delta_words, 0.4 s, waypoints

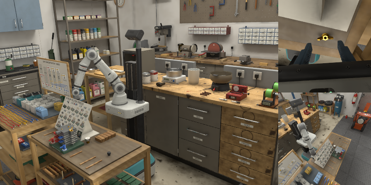R -612 866 2225, 1 100 0, -89 1 45, 60. Base. Camera 954, -1 29 96, 100 5 0

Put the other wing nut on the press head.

R left 1 down 54 away 2 B500500500
